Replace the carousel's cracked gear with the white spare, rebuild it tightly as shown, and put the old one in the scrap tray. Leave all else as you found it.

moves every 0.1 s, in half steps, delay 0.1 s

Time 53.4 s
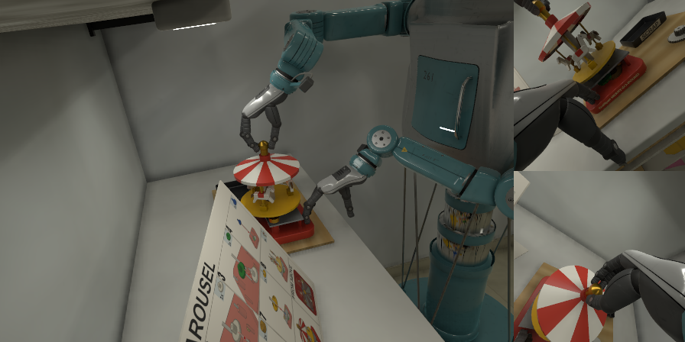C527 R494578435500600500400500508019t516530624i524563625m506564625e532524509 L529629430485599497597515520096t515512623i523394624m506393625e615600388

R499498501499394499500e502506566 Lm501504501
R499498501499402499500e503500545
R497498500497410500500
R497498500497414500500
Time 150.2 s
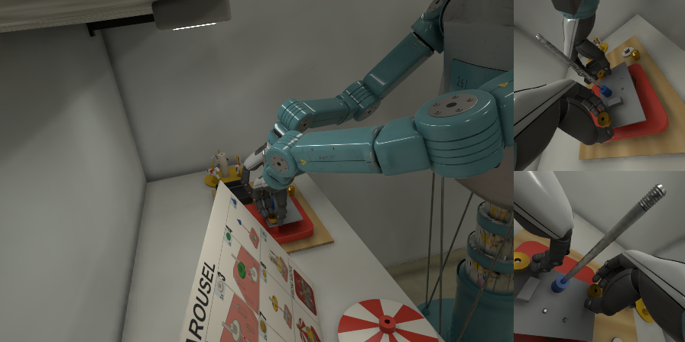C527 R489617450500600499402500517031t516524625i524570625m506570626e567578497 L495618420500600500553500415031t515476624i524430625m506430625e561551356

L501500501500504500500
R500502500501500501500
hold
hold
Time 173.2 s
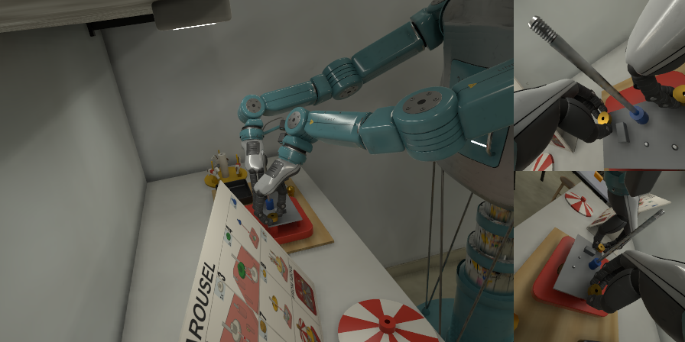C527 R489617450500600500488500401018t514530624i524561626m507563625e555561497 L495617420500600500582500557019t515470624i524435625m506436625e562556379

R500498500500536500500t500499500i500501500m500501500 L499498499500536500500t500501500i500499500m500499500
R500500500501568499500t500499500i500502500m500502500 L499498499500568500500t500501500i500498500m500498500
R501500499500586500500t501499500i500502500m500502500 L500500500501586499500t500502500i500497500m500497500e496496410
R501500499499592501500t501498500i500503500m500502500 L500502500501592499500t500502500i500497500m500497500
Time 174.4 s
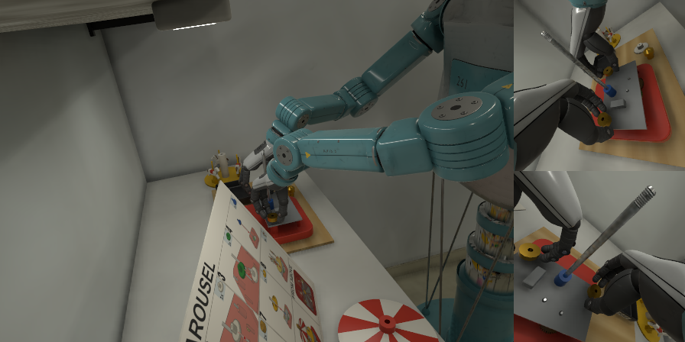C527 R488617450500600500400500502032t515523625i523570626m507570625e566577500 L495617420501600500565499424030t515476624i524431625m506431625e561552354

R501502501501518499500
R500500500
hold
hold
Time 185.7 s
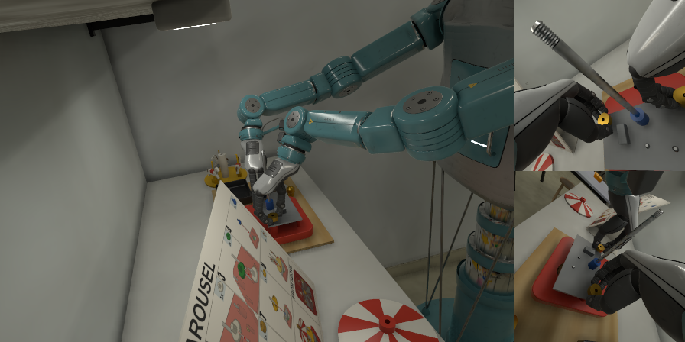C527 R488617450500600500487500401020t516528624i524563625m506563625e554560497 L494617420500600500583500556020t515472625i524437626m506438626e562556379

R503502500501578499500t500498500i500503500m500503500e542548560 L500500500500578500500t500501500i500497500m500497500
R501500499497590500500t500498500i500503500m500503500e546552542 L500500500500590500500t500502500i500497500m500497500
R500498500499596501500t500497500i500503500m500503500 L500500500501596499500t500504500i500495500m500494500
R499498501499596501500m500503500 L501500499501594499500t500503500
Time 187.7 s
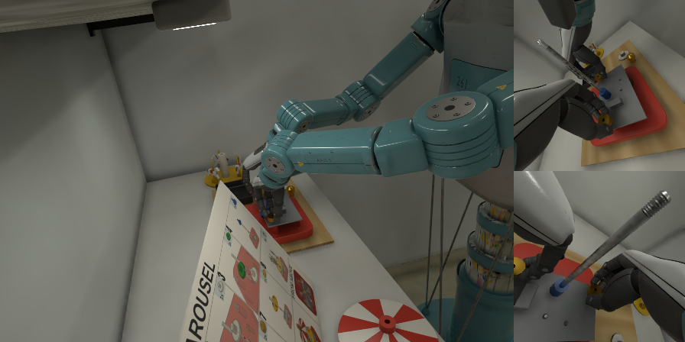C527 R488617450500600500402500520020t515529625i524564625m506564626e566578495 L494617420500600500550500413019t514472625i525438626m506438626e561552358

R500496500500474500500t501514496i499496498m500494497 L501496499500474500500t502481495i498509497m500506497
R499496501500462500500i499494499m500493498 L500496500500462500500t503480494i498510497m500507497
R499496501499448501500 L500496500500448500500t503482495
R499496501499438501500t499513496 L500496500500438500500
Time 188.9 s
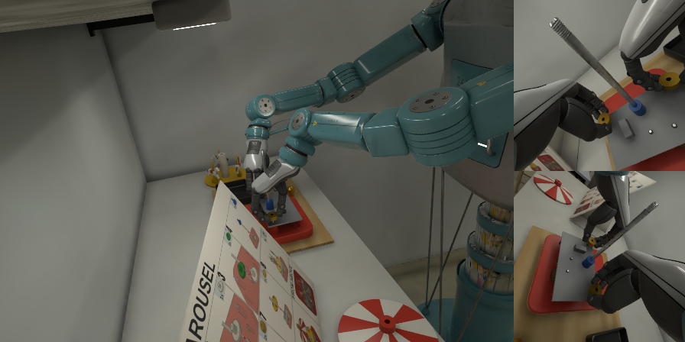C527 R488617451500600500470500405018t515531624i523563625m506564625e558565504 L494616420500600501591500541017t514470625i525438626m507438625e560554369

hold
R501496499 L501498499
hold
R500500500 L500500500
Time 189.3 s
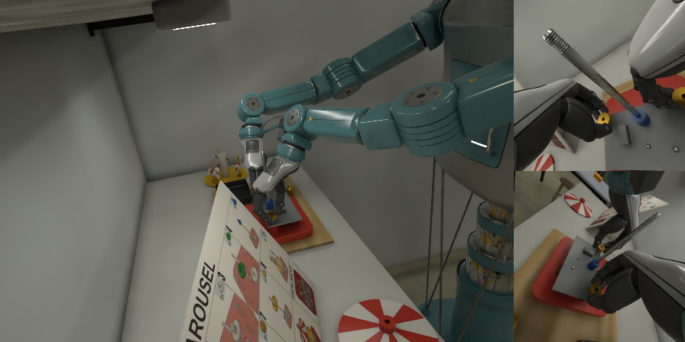C527 R488616450500600500488500401018t515531624i523563625m506564625e554561497 L494616420500600501582500557017t515470625i525438626m507438625e561554378

Rt500508498i500497499m500495498
Rt500507498i500498499
R500486500t500506498 L500488500t503484495i497510497m499506497
R500470500m500496498 L501472499t503485496
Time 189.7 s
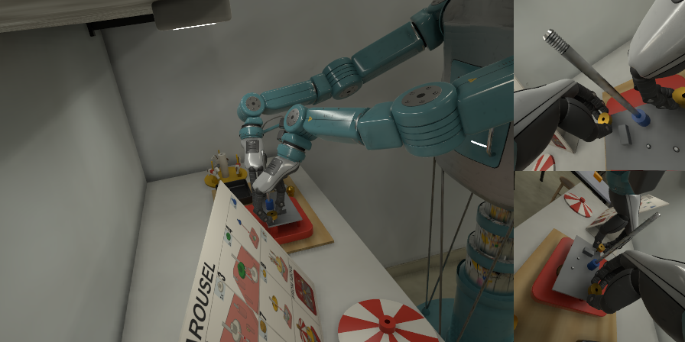C527 R488616450500600500488500401018t515531624i524563625m506564625e554561498 L494616420500600501582500557017t515470625i525438626m507438625e561553378

R503470517500510500500t500506499i500499500m500496499 L517472483500510500500i498510497m500505498
R507480535500524500500 L535486461500522500500
R510494549500534500500 L547506446499530499500t502485496e506504388
R513502552499536499500t500508498i499497499m499495498 L553520440499536499500i498510497m500504498e516504387
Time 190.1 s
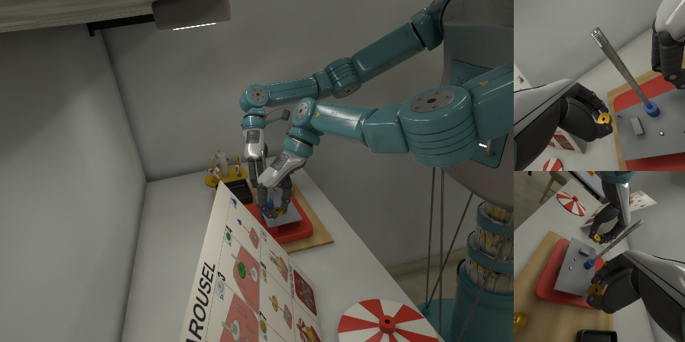C527 R489611455499600500477500403019t515530624i524564625m507565625e556562505 L499611415500600501587500549017t515470625i525438626m506438625e560553368

R513508555499538499500t501509498i499496499m499494498 L552534444500538500500t502486496e523510396
R511510555500538500500t501510498 L546550450501538499500e530516412
R512510554500538500500m500494498 L539562460500536497500e529520433
R515510554500538500500t500510497i499495499m500493498 L531568469500532497500e528522452
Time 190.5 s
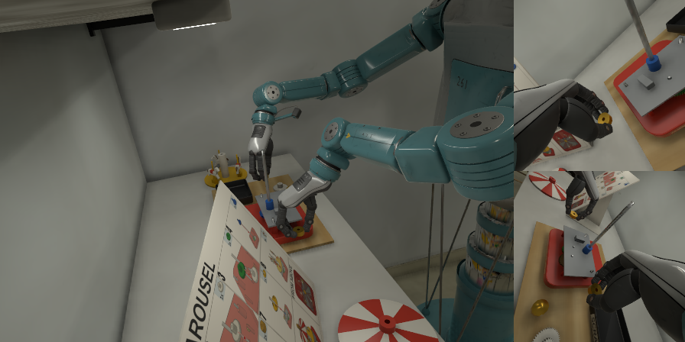C527 R492612467500600500451500413018t515531624i524564625m506564625e564566518 L509620403500600500597500523017t515470625i524438626m507438625e564555346

R516514552500538500500 L520562480500520500500e521522476
R516514552500538500500 L508550491500508500500
R518516551500538500500 L501536499
R519518549500538500500 L499524501
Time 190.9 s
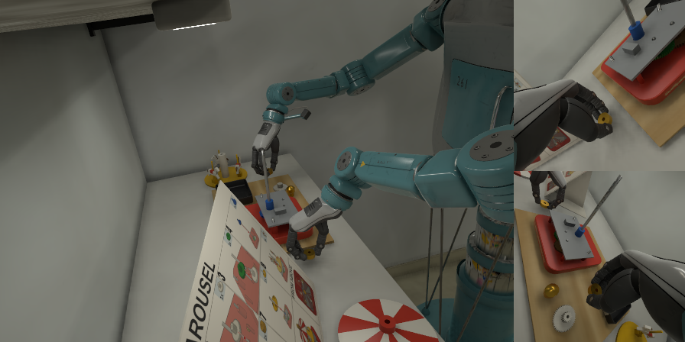C527 R495615478500600500428500430018t515531624i523563625m506564625e573568528 L513632400500600500599500511017t515470625i524438626m507438625e569559340

R520520548500536500500 L500512500
R522520546500536500500t500509498i500497499m500494498
R520520548500538500500t500508498m500495498
R522522546500538500500t500507498i500498499
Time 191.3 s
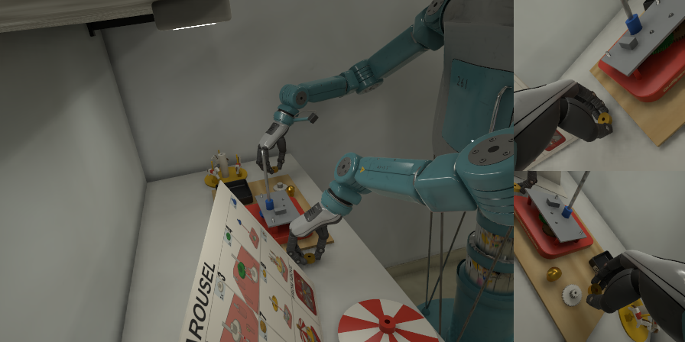C527 R500619488500600500412500452018t515530624i524563625m506564625e582570536 L513634400500600500599500511017t515470625i524438626m507438625e569561341

R523526545500538500500
R522530544501536499500
R515536531500526500500m500496498
R507540515500512500500
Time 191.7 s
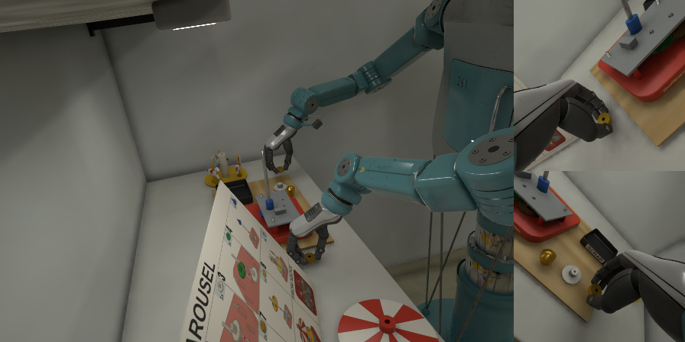C527 R504625497500600500403500477018t515530624i524563625m506564625e590572540 L513634400500600500599500511017t515470625i524438626m507438625e569561341

R503536503
R500524500
R500514500
hold
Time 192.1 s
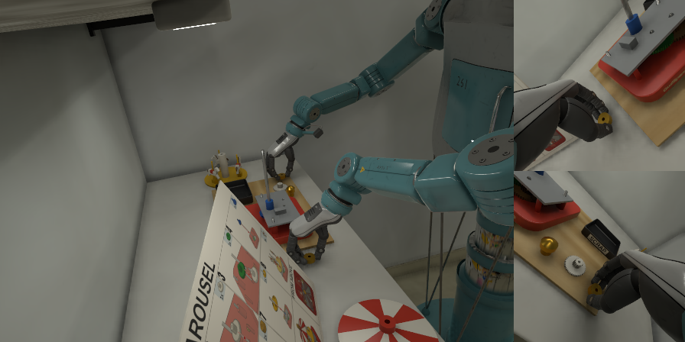C527 R505631498500600500402500480018t515530624i524563625m506564625e592574538 L513634400500600500599500511017t515470625i524438626m507438625e569561341

hold
Rt499506499m500496499 Lt501488497i499508498m500503499
Rt500502500i500499500m500498500 Lt500495499i499503499m500501500
Rt500499500i500501500m500501500 Lt500501500i500499500m500499500
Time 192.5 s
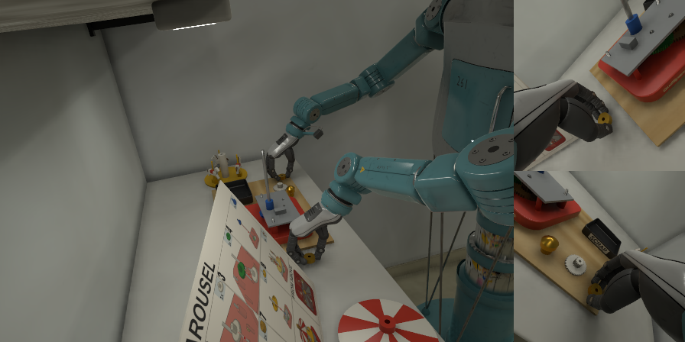C527 R505632498500600500402500480019t515530624i524563625m506564625e592575538 L513634400500600500599500511018t515470625i525437626m507438625e569561341

Lt500501500
Rt500498500i500502500m500502500 Lt500502500i500498500m500498500
Rt500498500i500503500m500502500 Lt500502500i500498500m500498500
Rt500495500i500505500m500505500 Lt500504500i500495500m500495500
Rt500494500i500505500m500506500 Lt500507500i499491499m500492500
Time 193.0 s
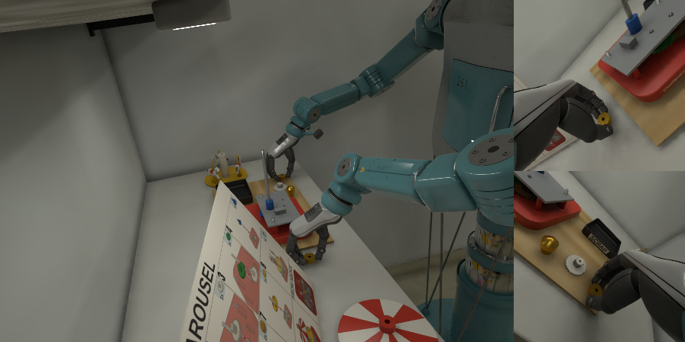C527 R505632498500600500402500480022t515528624i524565625m506566625e592575538 L513634400500600500599500511022t515472625i525435626m507436625e569561341

Rt500495500i500505501 Li499493499
Lt500503499i499496499
Ri500502500
Rt500499500
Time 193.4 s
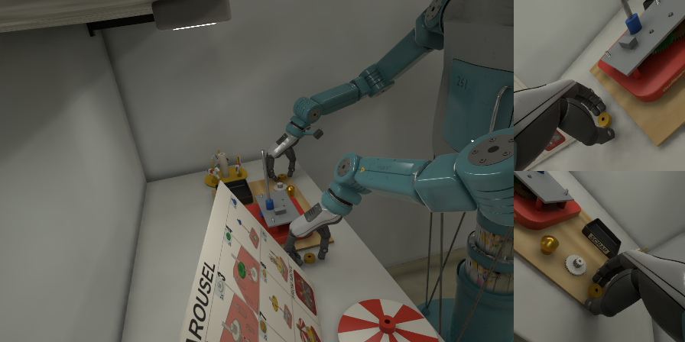C527 R505632498500600500402500480035t515522624i524572626m506572625e592575538 L513634400500600500599500511036t515479624i524427625m507428625e569561341

Li500501500
R500488500 L499488499
R500474500 L499472499
R500460500 L500456500
R500452500 L501448499
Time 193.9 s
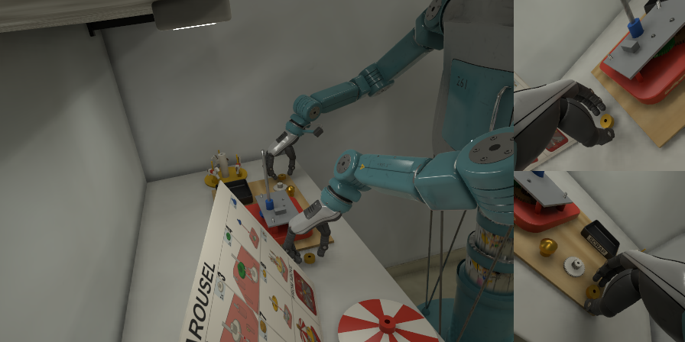C527 R505629498500600500402500480036t515522624i524572625m506572625e592574539 L512631400500600500599500511036t515479624i523428625m507428625e569560340

R499444499 L500438500e490466485
R500440500e490474516 L500434500e489462486
R500448500e490476513 L500442500
R500462500 L500458500
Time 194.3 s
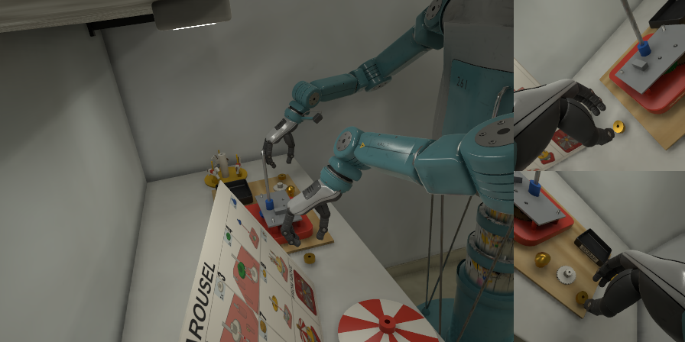C527 R505618498500600500402500480036t515522624i524572625m506572625e591570542 L513619400500600500599500511036t515479624i523428625m507428625e567553337

R500480500 L500478500
L500492500
hold
hold
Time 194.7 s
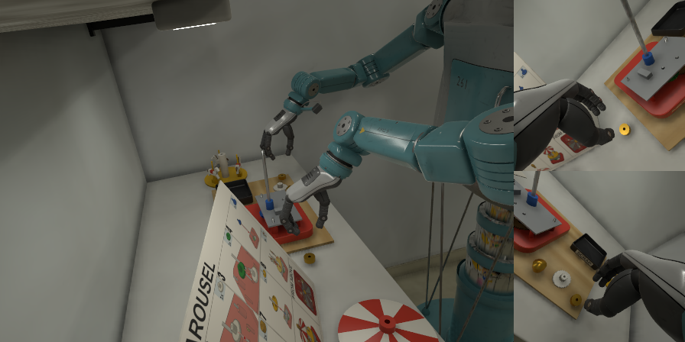C527 R505612498500600500402500480036t515522624i524572625m506572625e590567543 L513613400500600500599500511036t515479624i523428625m507428625e567551336

Rt500499500i500501500
Rt500494501i499508502m500493496
Rt500483502i496519502m499481482
Rt500473500i495527500m499473464
Rt500473498i494524497m500480458
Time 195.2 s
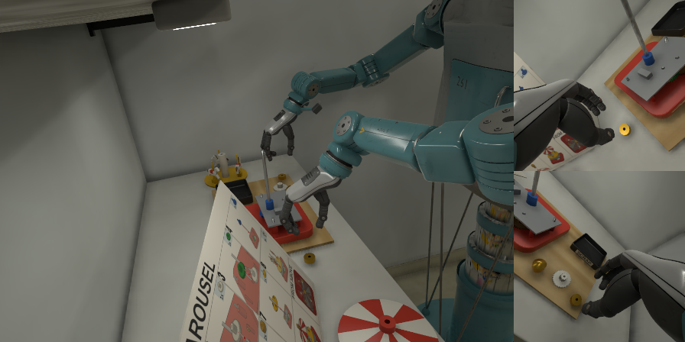C527 R505613498500600500402500480046t515511626i522586627m505558614e590567543 L513613400500600500599500511036t515479624i523428625m507428625e567551336

Ri495514497m501491472
Ri496506498m501499485
Rm501500494
hold
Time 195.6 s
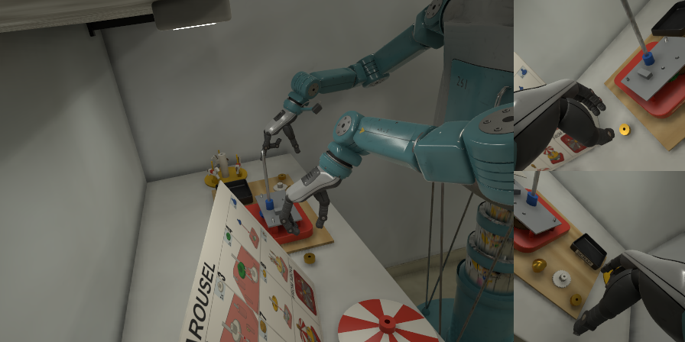C527 R505613498500600500402500480071t515489623i516606624m506544577e590568543 L513613400500600500599500511036t515479624i523428625m507428625e567551336

Lt500501501i500499501
Lt500506502i499492502m499507497
Lt500517502i496480502m498521482
Lt500526500i495472499m499528462
Lt500527497i494476496m501519461
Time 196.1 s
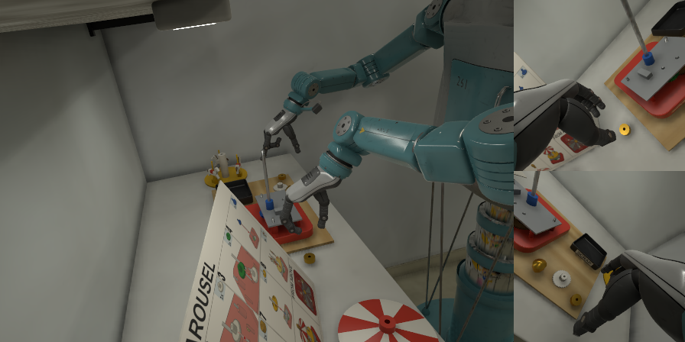C527 R505613498500600500402500480071t515488623i515604624m506544575e590568543 L513613400500600500599500511043t515485626i522419627m505437620e567551336

Li495486496m501507470
hold
Lt501503499m500501493
hold
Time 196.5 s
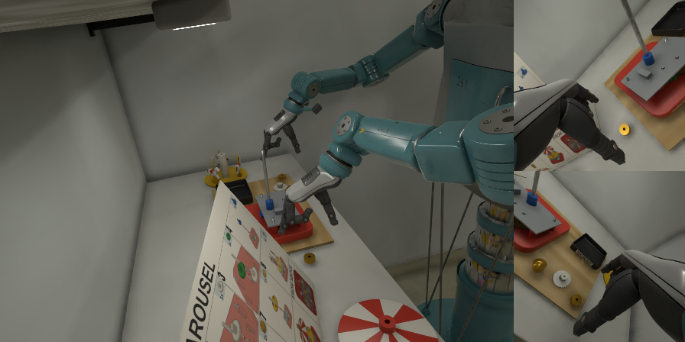C527 R505613498500600500402500480071t515488623i515604624m506544575e590568543 L513613400500600500599500511070t515511623i516397625m506456577e567551336

hold
Lm500500499
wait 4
R494496483500496500500t500507501i500497501 L500496511497514503500t500492502i500503501
R487490465500490500500t500513501i500491501 L502494521494528506500t500487502i500509501
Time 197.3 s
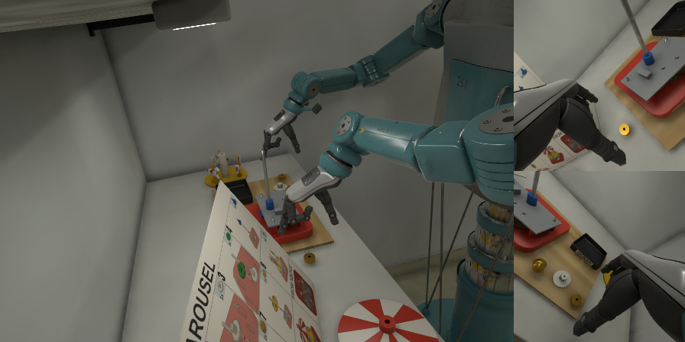C527 R505613498500600500402500480071t515488623i515604624m506544575e590568543 L513613400500600500599500511071t515512623i515397625m506457574e567551336

R481484445500482500500t500516501i500487501 L503492525492534506500t500484501i500512501
R477480435500480500500t500513500i500488500 L502492527492536506500t500488500
R478482442500482500500t500513500i500490500 L500492528492536506500t500490499i500504498
R485488458500486500500t500514500i500489500 L500494528492536506500t500489500i500506499e493484504
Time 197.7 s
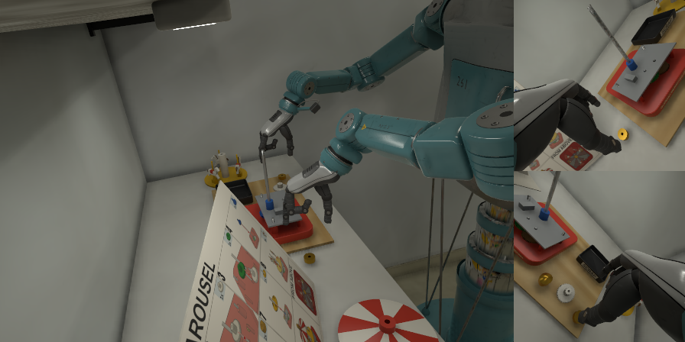C527 R501610488500600500405500469048t515504624i515591626m506544575e583569537 L513611405496600495599504488048t516496625i515410627m506457574e566549337

R494494480t500515500i500489500 L499494527492538506500t500487500i500510500e492482506
Rt500511500i500489500 L496494527492538506500t500488500i500512500e493484504
Rt500499500 L496496527492536506500t500490500i500511500e493486507
R500500500t500501500m500500499 L495496526493536507500t500492500i500512500e493486507
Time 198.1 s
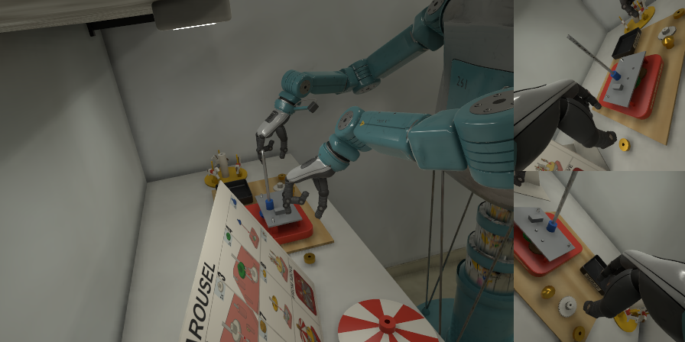C527 R499608483500600500407500463025t515520624i515578626m506544575e580569534 L512610410489599490592506461030t515483624i515419626m506457574e564546338

Rt500499500i500498500 L493496527493536507500t500502500i500502500
Rt500503500i500496500 L492496526492536506500t500496499i500507499m500500499
Rt500501500i500497500 L492496526492536506500t500498500i500505500m500500501
Rt501506499i501493499m500500499 L490498524492536506500
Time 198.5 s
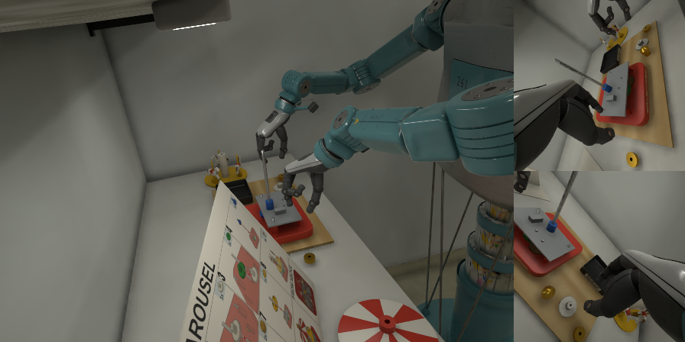C527 R499608482500600500407500464024t515520624i515574626m506544574e580569534 L511609415482598489580508441021t515478624i516427626m506457574e563543340

Rt500501500i500498500m500500501 L489498526493538504500t499500500i500501500m500500501
Rt500505499i500495499m500500499 L489498526492538506500t500494499i500506498m500500498
Rt500500501i499502500m500500501 L488498524493536507500t500498500i500501500m500499500
L489498526492536506500t500499500i499500500e488470527
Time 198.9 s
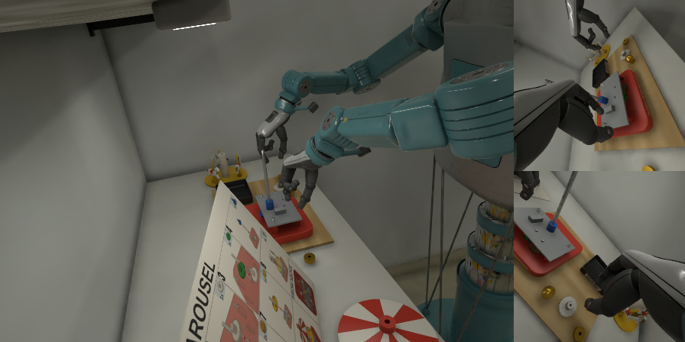C527 R499608483500600500407500464018t515523624i516568625m507543574e580569534 L508609421474596488558506419015t515474624i516433625m506457574e560539344

L489498526492536506500m500500501e486464531
L489498526492536506500
L489500523493534504500
L490498519493530504500e493484527
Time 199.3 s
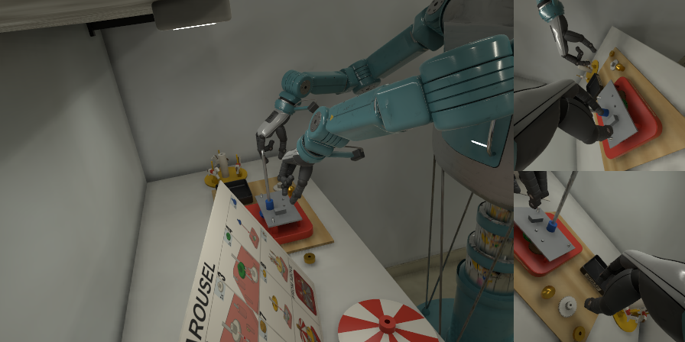C527 R499608483500600500407500464018t515523625i515570625m507544574e580570534 L506608427467594490534502406014t515473624i515433625m506457574e558533350

L494498511496518504500
hold
L500500500
hold
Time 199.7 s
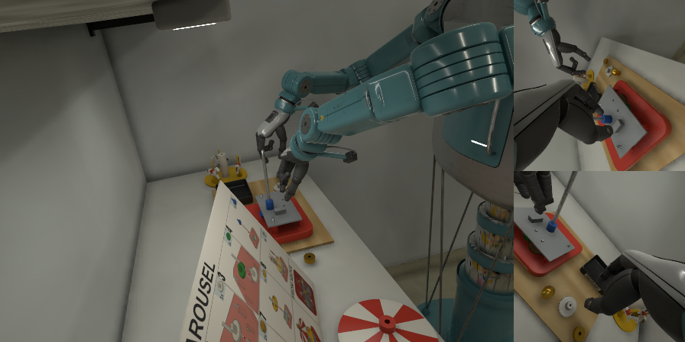C527 R499608483500600500407500464018t515523625i515570625m507544574e580569534 L504608430463593492520500402014t515473624i515433625m506457574e557531354

L500502500
L496514499
L489528497
L484538496
L484540496
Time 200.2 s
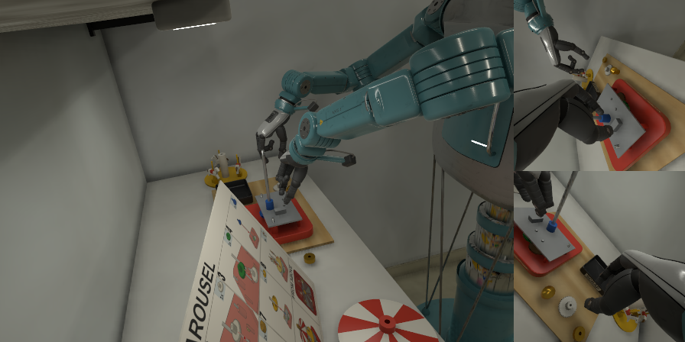C527 R499608483500600500407500464018t515523625i515570625m507544574e580569534 L503611429463593492520500402014t515473624i515433625m506457574e557533355

L486534497
L490524499
L496512499
L499504499
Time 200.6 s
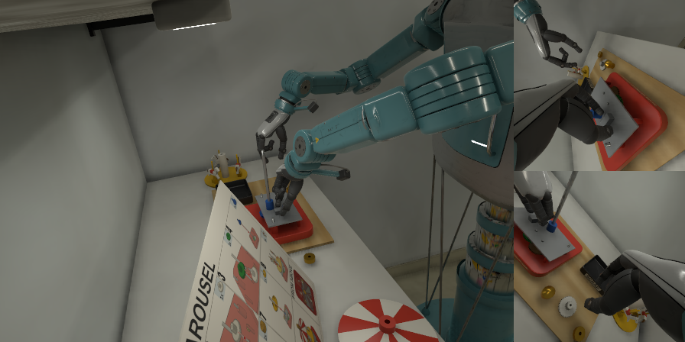C527 R499608483500600500407500464018t515523625i515570625m507544574e580569534 L500618429464593492520500402014t515473624i515433625m506457574e557538357

hold
hold
Lt500498500i500502500
Lt500492500i501508500
Lt500499500i500503500
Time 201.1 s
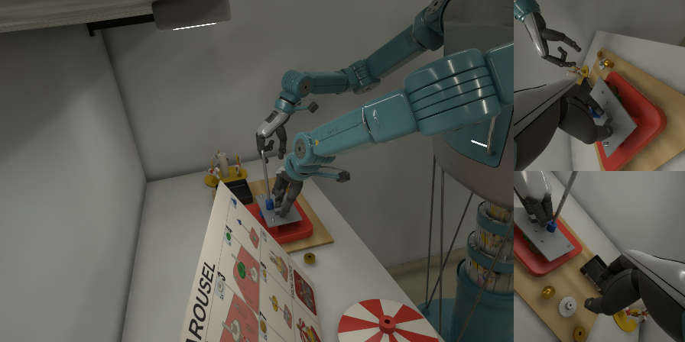C527 R499608483500600500407500464018t515523625i515570625m507544574e580569534 L500618429463593492520500402012t515472624i515434625m506457574e557538357

Lt500495499i500505499m500500498
Lt500498500i500503500m500499500
Li500503500
Lt500498501i500503501m500500501
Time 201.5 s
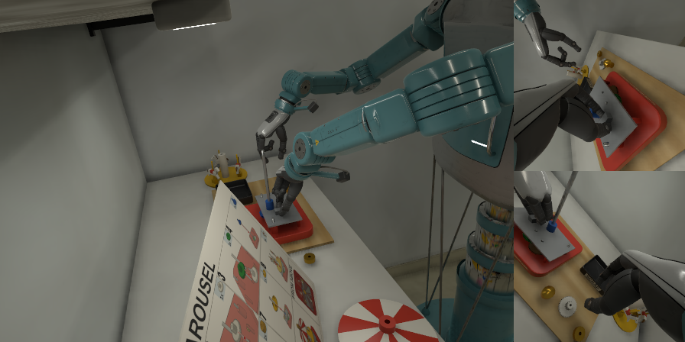C527 R499608483500600500407500464018t515523625i515570625m507544574e580569534 L500618429463593492520500402005t515468624i516440625m506456574e557538357

Lt500496500i500499500
Lt500498499i500502499
Lt500495498i501506498m500500498
Lt500494498i501509497m500500497
Lm500500497
Li501507498m500500497
Lt501493498m500500497
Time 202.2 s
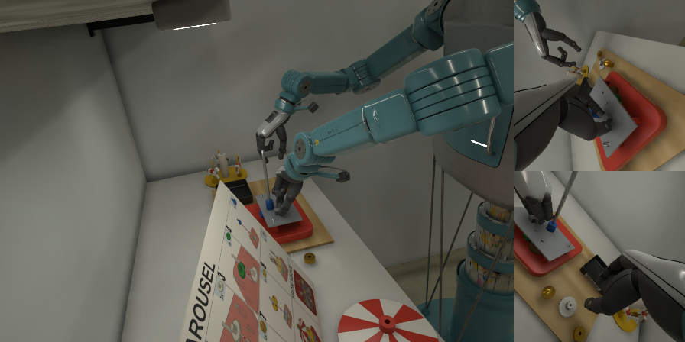C527 R499608483500600500407500464018t515523625i515570625m507544574e580569534 L500618429463593492520500402003t515466624i516442625m506456571e557538357

L500498500m500500497
L500492500m500500497
L500486500
L500482500m500500497
L500478500
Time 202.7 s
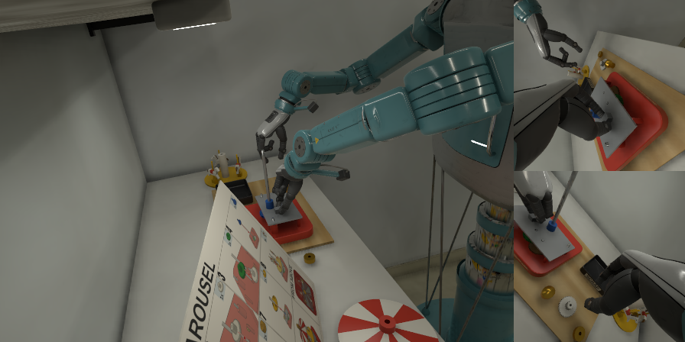C527 R499608483500600500407500464018t515523625i515570625m507544574e580569534 L500617429463593492520500402002t515466624i516441625m506456568e557537357

L500472500m500500497
L500462500
L500438500m500499497
L500414500
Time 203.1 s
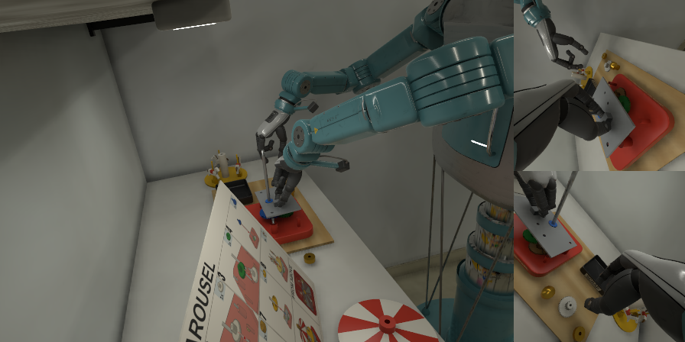C527 R499608483500600500407500464018t515523625i515570625m507544574e580569534 L500611429463593492520500402002t515466624i516441625m506456565e557534355

R500500500 L500402500
L501400501
L500404500e506444489
L500412500e506448494
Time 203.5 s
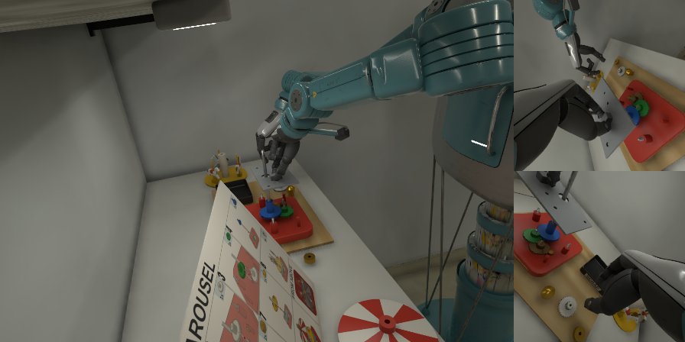C527 R499608483500600500407500464018t515523625i515570625m507544574e580569534 L500591429463593492521500402003t515466624i516441625m506455563e557523351

L500426500
L503440497
L514454480
L528462460
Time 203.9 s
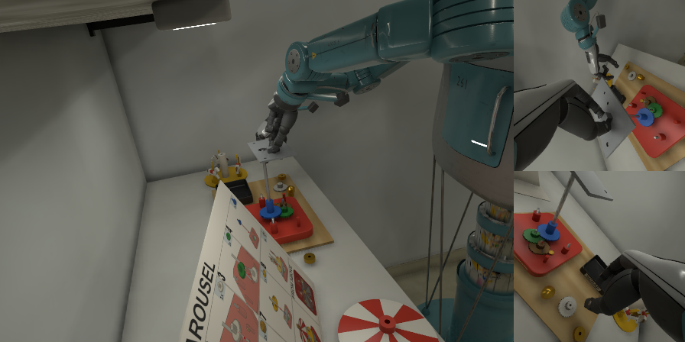C527 R499608483500600500407500464018t515523625i515570625m507544574e580569534 L500575428463593492520500402003t515466624i516441625m506455563e559514350

L543472436
R500500497499500499500 L556486417e544476412
R496500482494502497500 L561506409e550488409
R492500462487504496500 L558526412e550508415
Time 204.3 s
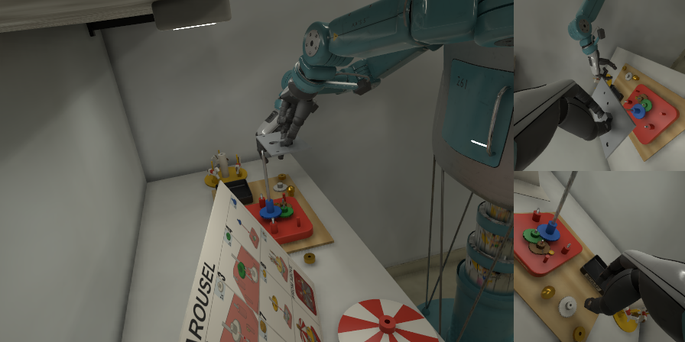C527 R499608482500600500407500464018t515523625i515570625m507544574e580569534 L508569416463593492520500402003t515466624i516441625m506455563e565509335

R488500435479508493500 L550556423e543524427
R485498415472510492500 L542578434e535536444
R482498404466512492500e477522444 L538590444e526544456
R482502401465512491500 L533596449e524550464
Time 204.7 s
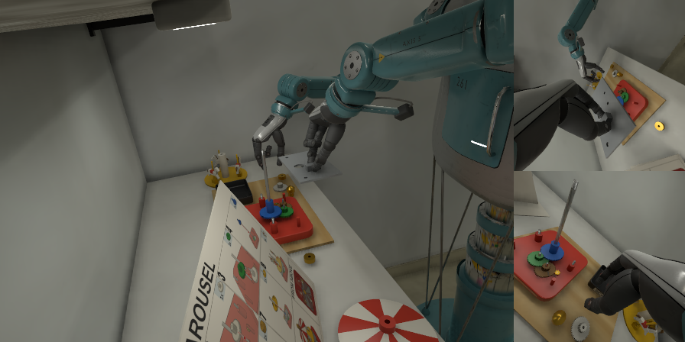C527 R497608469504599485405500468018t515523625i515570625m507544574e575573527 L519579399463593493520500402003t515466624i516441625m506455563e574513320

R480500403467512490500 L531596452
R485502410470512490500 L532598453
R486500431476510493500 L526588459
R491500455482506496500 L521574467
